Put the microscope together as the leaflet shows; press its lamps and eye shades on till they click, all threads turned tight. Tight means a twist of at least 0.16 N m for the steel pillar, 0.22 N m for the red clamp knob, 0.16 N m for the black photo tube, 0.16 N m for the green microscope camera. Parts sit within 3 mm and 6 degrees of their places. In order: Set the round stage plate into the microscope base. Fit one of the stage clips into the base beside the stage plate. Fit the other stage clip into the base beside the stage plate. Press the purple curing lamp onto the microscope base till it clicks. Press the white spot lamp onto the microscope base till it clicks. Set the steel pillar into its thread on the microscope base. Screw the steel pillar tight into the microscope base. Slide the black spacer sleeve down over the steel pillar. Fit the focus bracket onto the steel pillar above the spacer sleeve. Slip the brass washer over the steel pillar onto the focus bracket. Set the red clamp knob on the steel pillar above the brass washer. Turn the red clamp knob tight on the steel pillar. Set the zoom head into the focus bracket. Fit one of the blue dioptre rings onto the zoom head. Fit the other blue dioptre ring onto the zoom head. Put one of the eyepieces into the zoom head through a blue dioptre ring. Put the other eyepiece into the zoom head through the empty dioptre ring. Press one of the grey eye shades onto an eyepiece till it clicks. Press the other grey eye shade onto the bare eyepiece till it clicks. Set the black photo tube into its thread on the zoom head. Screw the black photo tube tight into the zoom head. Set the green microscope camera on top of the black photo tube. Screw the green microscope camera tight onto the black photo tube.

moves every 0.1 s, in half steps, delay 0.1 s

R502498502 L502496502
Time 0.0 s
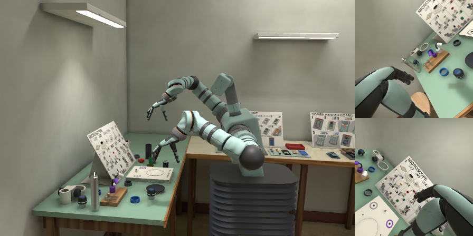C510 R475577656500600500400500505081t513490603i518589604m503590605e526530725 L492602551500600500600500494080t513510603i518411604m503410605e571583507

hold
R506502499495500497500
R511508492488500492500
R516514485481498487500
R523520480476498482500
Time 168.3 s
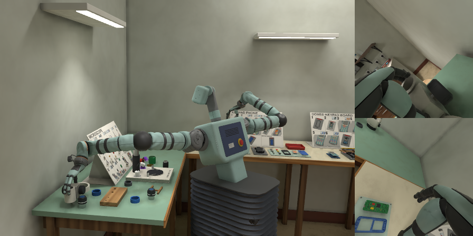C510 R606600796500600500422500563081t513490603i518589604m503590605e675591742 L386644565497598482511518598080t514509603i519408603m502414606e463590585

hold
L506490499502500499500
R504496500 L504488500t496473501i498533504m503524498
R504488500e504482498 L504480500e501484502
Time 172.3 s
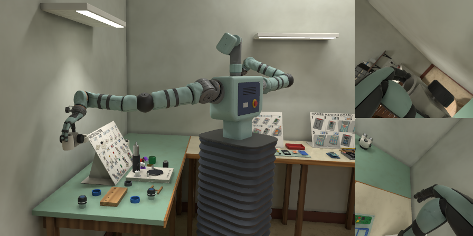C510 R606540796500600501422500563081t513490603i518589604m503590605e683525746 L386584565498598483511518598080t513510603i518411603m503415607e465546594

B495471501
B493461502
B492458502
B493463501
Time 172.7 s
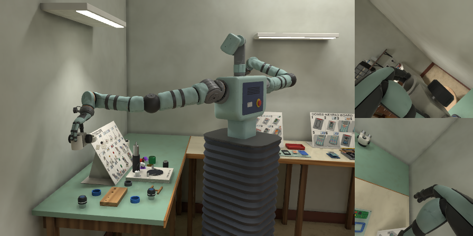C510 R619541807500600500422500562081t513490603i518589604m503590605e695525756 L399583574497598482510518598080t513510603i518411603m503415607e478546602

B496477501
hold
hold
hold
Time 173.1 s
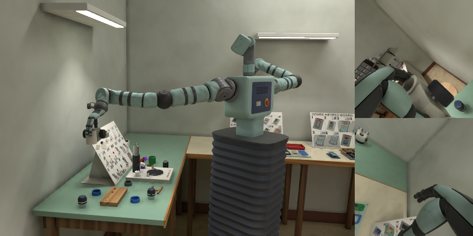C510 R623541810500600501422499562081t513490603i518589604m503590605e699524760 L405583577497598482510518598080t513510603i518411603m503415607e483546607

hold
hold
hold
hold
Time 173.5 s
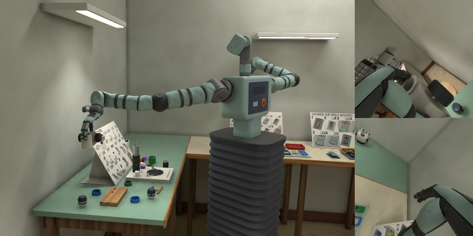C510 R623541810500600501422500562081t513490603i518589604m503590605e699525760 L404583577498598482510518598080t513510603i518411603m503415607e483546605

hold
hold
hold
L511480517502508499500i498535503m503524498
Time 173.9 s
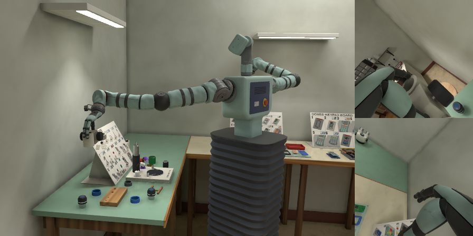C510 R622540810500600501422500562081t513490603i518589604m503590605e699525760 L404584576498598482510518598080t513510603i518411603m503415607e483546606

L528464543504518498500
L548462571504530500500
L561468592506540500500
L565474601507550497500e541522447
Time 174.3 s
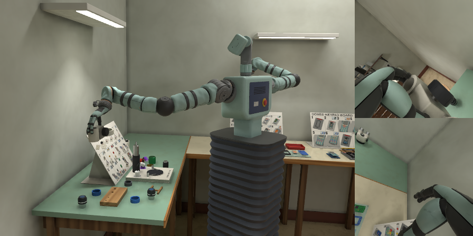C510 R623540810500600501422500562081t513490603i518589604m503590605e699525760 L412578591494599485531516594080t513510603i519410603m503414607e491552593

L565484605507556495500e536514455
L563490608505560496500
L563492606506564498500
L565494607506566500500
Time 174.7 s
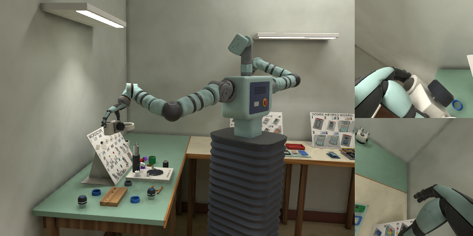C510 R622541810500600501422500562081t513490603i518589604m503590605e699525760 L425577615489599492570514570080t513510603i519410603m503414607e498556584

L565500607504566500500
L565506607505564502500
L564512605503562503500
L562524604502560504500
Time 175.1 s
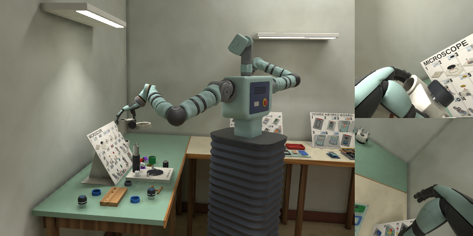C510 R623541810500600501422500562081t513490603i518589604m503590605e699525760 L441580641484599500596516524080t513510603i519410603m503414607e502561582

L558536600502556504500
L548552580502546504500
L536564557503538503500
L523562530503524503500
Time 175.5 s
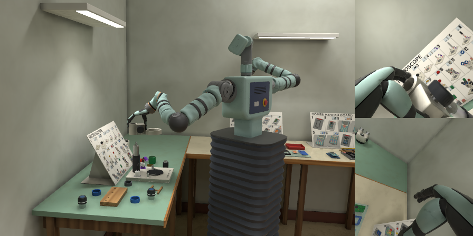C510 R623541810500600500422500562081t513490603i518589604m503590605e699525760 L449592656481598505598519494080t513510603i519410603m504414607e506570584

L511552511503512501500
L505540502
L502526499
L502510499
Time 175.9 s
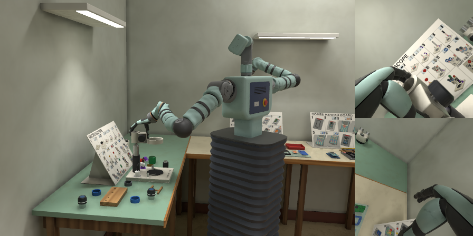C510 R623541810500600501422499562081t513490603i518589604m503590605e699525760 L450602658481598506597520489080t513510603i519410603m504414607e510574584

hold
hold
hold
L504496498
L504500500501498502500
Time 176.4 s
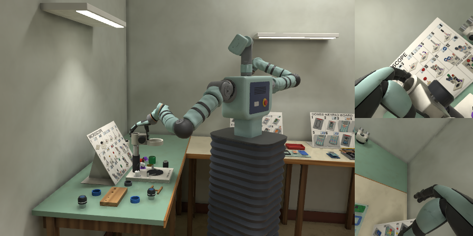C510 R623541810500600501422500562081t513490603i518589604m503590605e699525760 L450603658481598507597520489080t513510603i519410603m504414607e510575584

L505502502
L504502500t499473502i496536503
L502502499
L502504499
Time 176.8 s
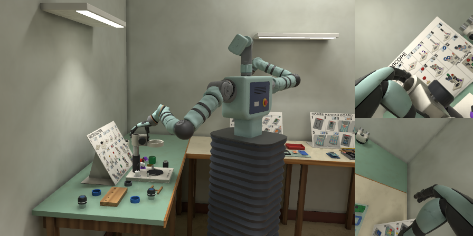C510 R623541810500600501422500562081t513490603i518589604m503590605e699525760 L450605658480598507597521490080t513510603i519410603m503414607e511576584

L502504499
L502502499
L502502499
L504504498
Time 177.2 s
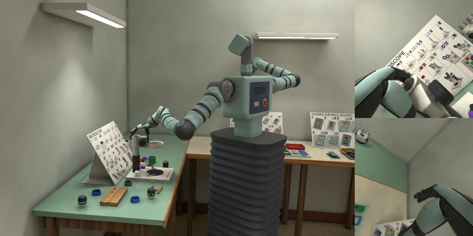C510 R623541810500600501422500562081t513490603i518589604m503590605e699525760 L450608658480598507597521490080t513510603i519410603m503414607e512577584

L504500498
L502496499
hold
hold
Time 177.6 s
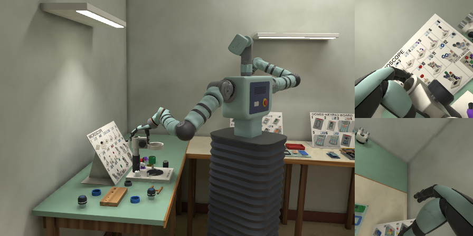C510 R623541810500600501422500562081t513490603i518589604m503590605e699525760 L450609658480598507597521490080t513510603i519410603m503414607e512577584

hold
hold
hold
L503492501
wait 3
L502510499
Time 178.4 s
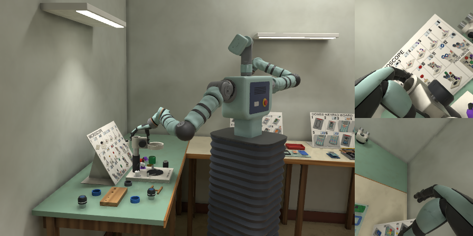C510 R623541810500600501422500562081t513490603i518589604m503590605e699525760 L450609659480598507597521490080t513510603i519410603m503414607e512578585

L504526498
L504534498500500500500e509510501
L502536499e509508501
L503530497500500500500e509508501
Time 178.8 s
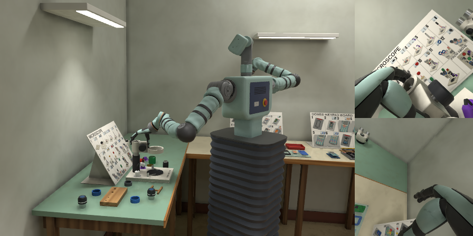C510 R623541810500600501422500562081t513490603i518589604m503590605e699525760 L450617659479598507597521490080t513510603i519410603m503415607e514580585

L504520498e506506500
L504510498e503504501
hold
hold
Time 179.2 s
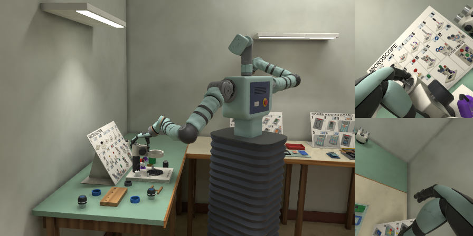C510 R623541810500600501422499562081t513490603i518589604m503590605e699525760 L451620659478597507597522490080t513510603i519410603m503414607e515581585

hold
L499494498
hold
L502496499500500500500
L502496499
hold
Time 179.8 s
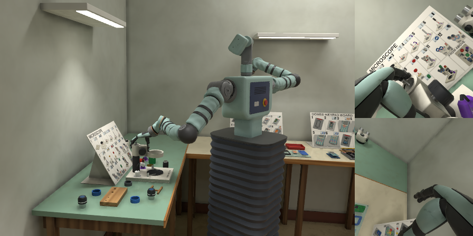C510 R623541810500600501422499562081t513490603i518589604m503590605e699525760 L451620659478597507597522490080t513510603i519410603m503414607e515581585

hold
L502494499
hold
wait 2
L502498499500500500500t499483503i498522504m502515500
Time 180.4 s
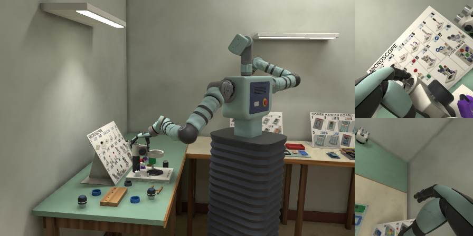C510 R623541810500600501422499562081t513490603i518589604m503590605e699525760 L451620658478597507597522490080t513510603i519410603m503414607e515581585

Lt500497500i500504501m500503500
Lt500501500i500499500m500499500
Lt500501500i499499499m500499499
Lt500501500i499499499m500498499
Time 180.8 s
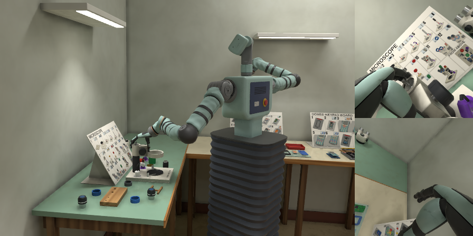C510 R623541810500600501422499562081t513490603i518589604m503590605e699525760 L451620659478597507597522490080t513513602i519406602m503412607e515581585

Lt500501500i500499499m500498499
Lt500505498i500494496m501492495
Lt500507495i499492494m501490493
Lt499506496i499494496m501492495
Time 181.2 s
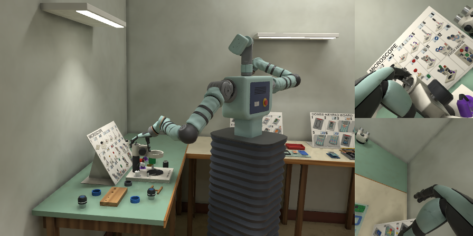C510 R623541810500600501422499562081t513490603i518589604m503590605e699525760 L451620659478597507597522490080t513518600i519402598m504405602e515581585

Lt499502498i499499499m500498499
L499494498t501499500i500502502
L499484498t501498501i500504503
L500476500t500498501i500504503
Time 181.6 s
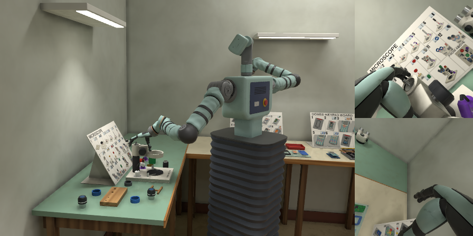C510 R623541810500600501422499562081t513490603i518589604m503590605e699525760 L451618658478597507597522490080t514519599i518402599m504403601e515581585

L500468500
L500460500
L500456500
L501456502
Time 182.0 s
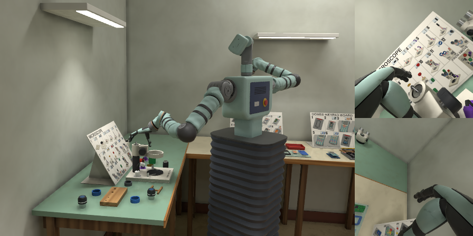C510 R623541810500600501422499562081t513490603i518589604m503590605e699525760 L451611659478597507597522490080t513518599i518404600m504403601e513579585

L502460506499500498500e484486502
L506470521
L516490550500500494500
L524510575499500492500
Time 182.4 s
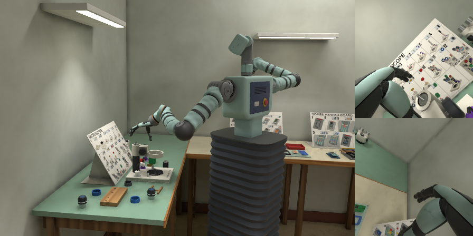C510 R623540810500600501422499562081t513490603i518589604m503590605e699525760 L453605664481598507598520490080t513518599i518404600m504403601e509580590

L527530588496500491500
L529546592495500489500
L528562584497500486500e495536582
L524576570497502486500e499526565
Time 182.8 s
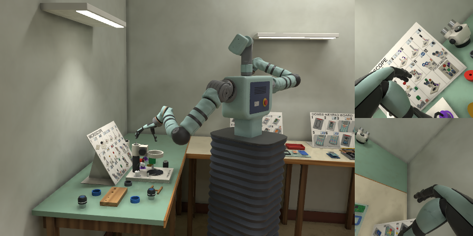C510 R623541810500600501422500562081t513490603i518589604m503590605e699525760 L459616684489599503599511490080t513518599i518404600m504403601e507590609

L517586553497502486500e503522550
L512590536497500488500e507516538
L506584521499500492500e507510523
L503570507500500494500
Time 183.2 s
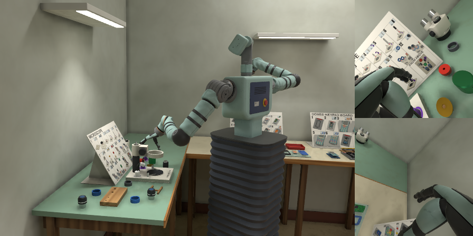C510 R623541810500600501422499562081t513490603i518589604m503590605e699525760 L462635693498600500599502489080t513518599i518404600m504403601e508594619

L502552499500500496500
L501532497
L499512498
L499500498
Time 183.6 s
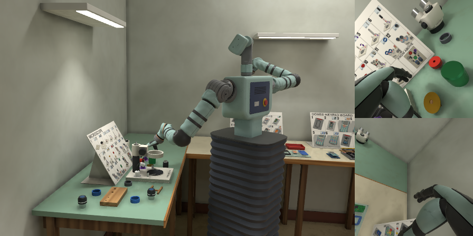C510 R623541810500600500422499562081t513490603i518589604m503590605e699525760 L462644694500600500599500489080t513518599i518404600m504403601e509595620

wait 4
L498498496
hold
L498498496
hold
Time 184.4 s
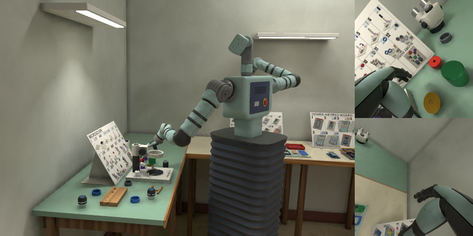C510 R623541810500600500422499562081t513490603i518589604m503590605e699525760 L462644693500600500599500489080t513518599i518404600m504403601e509595620

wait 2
Lt500499500
Lt500497502i501502502m500502501
Lt500495503i502505503m501504503
Lt500494504i502507504m502506504
Lm502506503
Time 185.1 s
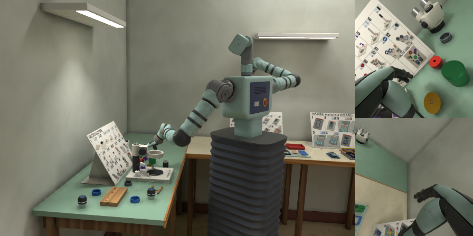C510 R623541810500600500422499562081t513490603i518589604m503590605e699525760 L462644693500600500599500489080t513514602i520408603m504406604e509594620

hold
hold
hold
L501506497t500494501i500502500m500502500
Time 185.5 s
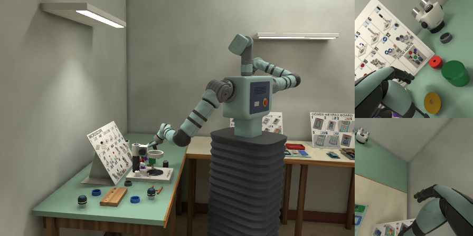C510 R623541810500600500422499562081t513490603i518589604m503590605e699525760 L462644693500600500599500489080t513511603i520411604m506410605e509594620

L501514497t500488501i500507501m500508500
L502520499t500485501i500512501m500513500
L502524499499502498500t500493500i500512500m500513500
L501524497t500495500i500505500m500505500
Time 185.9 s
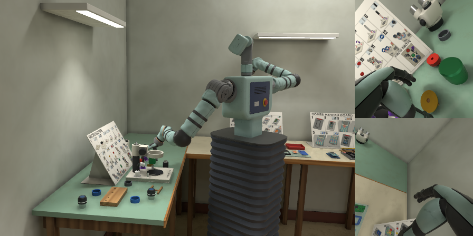C510 R623541810500600500422499562081t513490603i518589604m503590605e699525760 L462649693501600500599499489062t513497604i520423605m506422605e510595620

L501520497i500504500m500504500
L501518497t500493500
L499518498t500499500
L499516498
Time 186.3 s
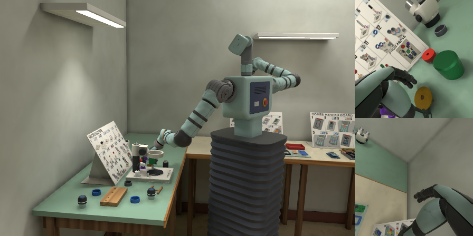C510 R623541810500600500422499562081t513490603i518589604m503590605e699525760 L462654693501600500599499489054t513493604i520426605m506426605e510596621

L501514497
L501512497
L500510500e496498502
L500504500
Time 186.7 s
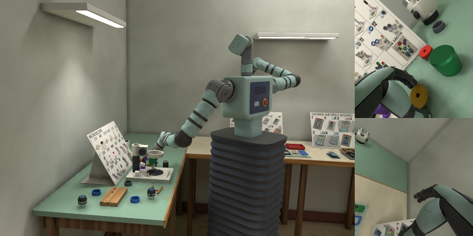C510 R623541810500600500422499562081t513490603i518589604m503590605e699525760 L462657693501600500599499489056t513495604i520426605m506426605e510596622

L501500497
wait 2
L499498498
L499502498
L499504498
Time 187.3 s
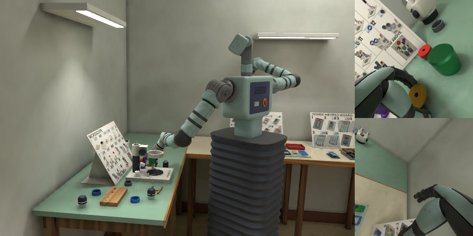C510 R623541810500600500422499562081t513490603i518589604m503590605e699525760 L462658693501600500599499489056t513495604i520426605m506426605e510596622

L501506497
L499498498
hold
L499498498
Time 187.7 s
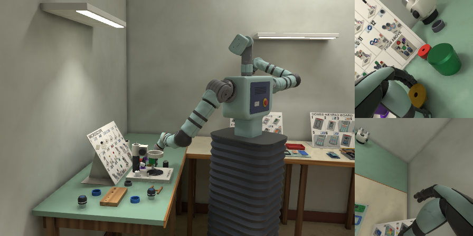C510 R623541810500600500422499562081t513490603i518589604m503590605e699525760 L462658693500600500599500489056t513495604i520426605m506426605e510596622

hold
hold
hold
hold
L502492499
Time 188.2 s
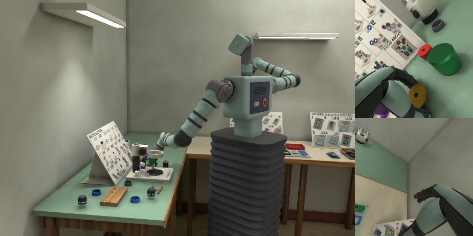C510 R623541810500600500422499562081t513490603i518589604m503590605e699525760 L462658693501600500599499489056t513495604i520426605m506426605e510596622

L502486499503498501500
L499488498
hold
hold
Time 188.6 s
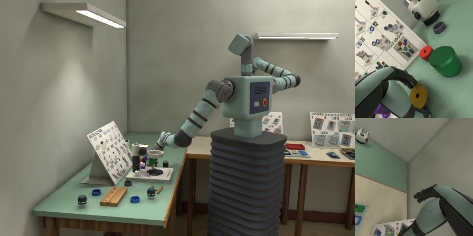C510 R623541810500600500422499562081t513490603i518589604m503590605e699525760 L462656694500600501599500490056t513495604i520427605m506426605e510596622

Lt500497500i500502500m500503500
Lt500495500i500505500m500505500
Lt500495500m500505500
Lt500495500i500505500m500505500
Lt500495500i500505500m500505500
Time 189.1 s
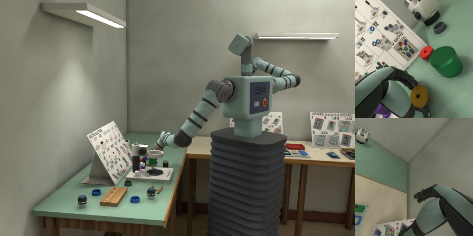C510 R623541810500600500422499562081t513490603i518589604m503590605e699525760 L462656694500600501599500490047t513490604i520431605m506431605e510596622

Li500505500m500505500
Lt500496500i500505500m500505500
Lt500496500i500505500m500505500
Lt500501500i500501500m499500500
